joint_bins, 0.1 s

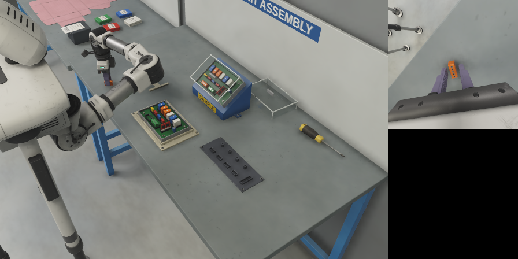R joints -3 103 -92 100 -77 86 -46, 544 411 25, 0 -1 -100, 52 85 -1, 28. Torso joints 554. Base. Camera 83 -1014 1044, 40 62 -68, 83 -55 -1

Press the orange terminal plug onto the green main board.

128 128 128 128 128 128 128 0 128 128 128 128
